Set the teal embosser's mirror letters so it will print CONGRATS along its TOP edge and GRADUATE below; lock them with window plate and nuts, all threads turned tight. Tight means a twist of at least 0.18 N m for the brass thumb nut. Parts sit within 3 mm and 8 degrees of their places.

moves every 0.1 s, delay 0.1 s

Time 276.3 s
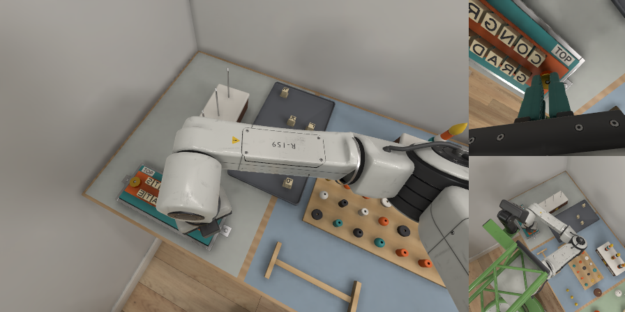C564 R483625271500600500598500520012e566572271 E511564

R501515501500562500500e499535474
R500515500500553500500e499523482
R499515499500540500500e501507494
R499515498500532500500e502497502
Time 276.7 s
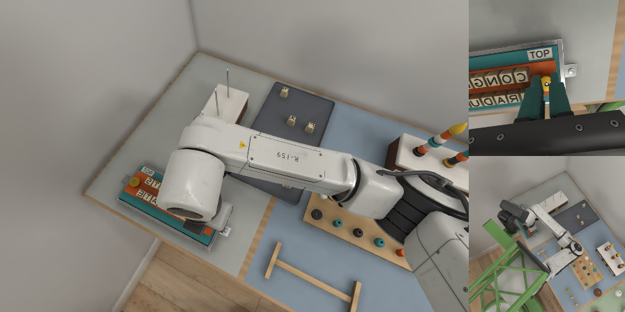C564 R483626271500600500586500449013e565579266 E511564

R499515499500530500500e502494505
R499515499500529500500e501500500
R499515499500529500500
R499515498500522500500
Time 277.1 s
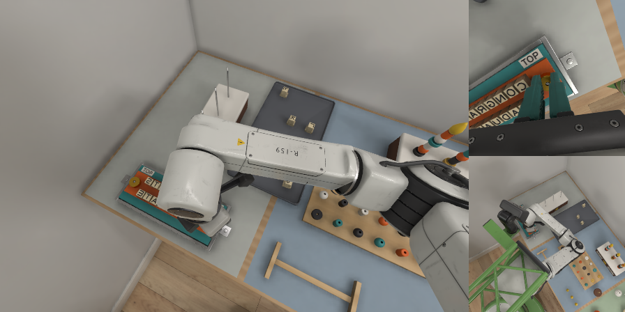C564 R483625271500600500560500420013e566577268 E511564

hold
hold
R499515499500511500500
R499515499500518500500
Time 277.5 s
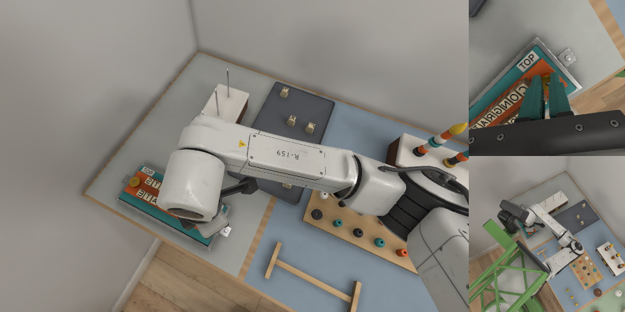C564 R484625271500600500550500413013e565579267 E511564

R499515499500515500500
hold
hold
R499506498
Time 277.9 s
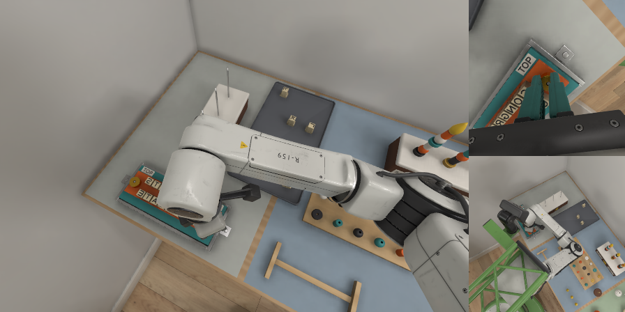C564 R484625271500600500540500408012e565580266 E511564

R498495498500501500540
R498478499500495500540e499479516
R499463501500488500540e500457530
R497460502500480500540e498451532
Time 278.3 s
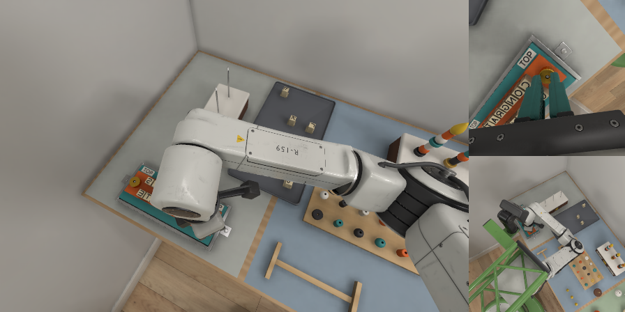C564 R483617271500600500547500412013e565571272 E511564

R494464502500475500540e494453527
R490471504500477500539e491459522
R487479506500482500500e488469516
R487488506499488500500
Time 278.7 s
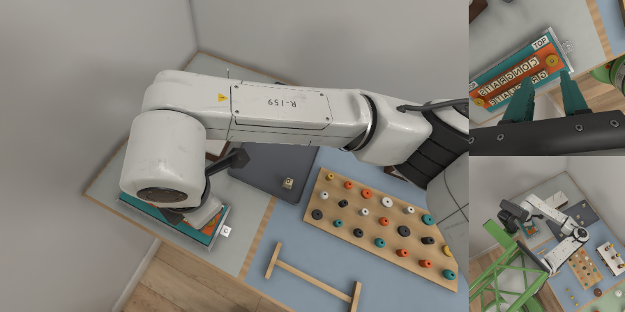C564 R479604272500600500573500432047e561554282 E511564

R489494506500493500500
R494498503500497501500
hold
R500500500500500500500
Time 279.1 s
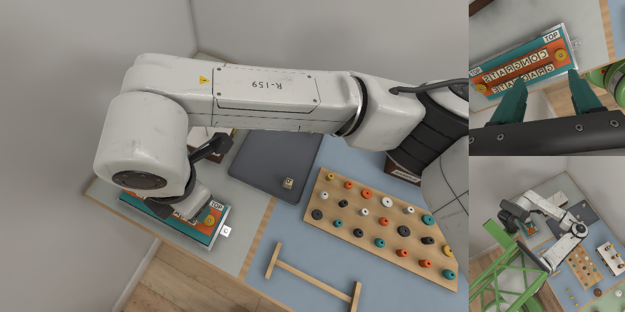C564 R476603274500600500577500437059e558552283 E511564

hold
hold
hold
hold
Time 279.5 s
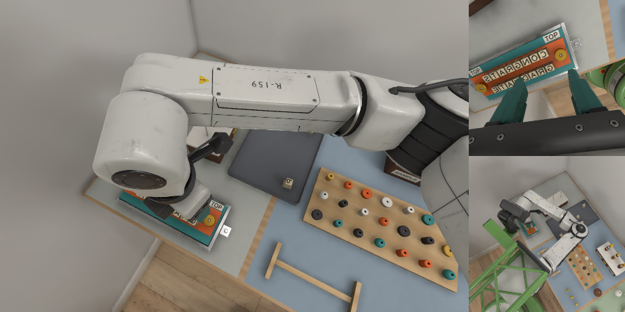C564 R476603274500600500578500437059e558552283 E511564

hold
hold
hold
hold
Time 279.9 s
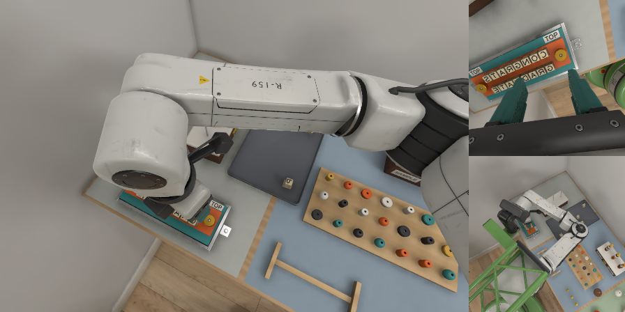C564 R476603274500600500577500437059e558552283 E511564

hold
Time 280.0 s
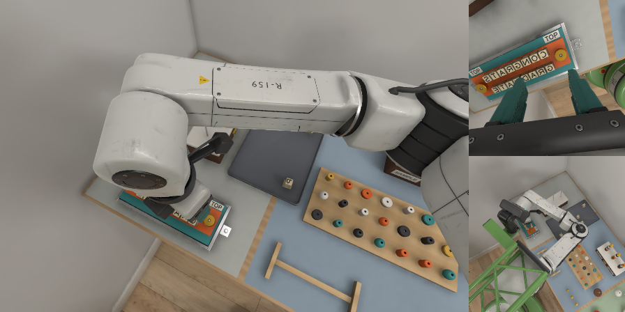C564 R476603274500600500577500437059e558552283 E511564

hold
hold
hold
hold
hold
hold
hold
R500500500
done
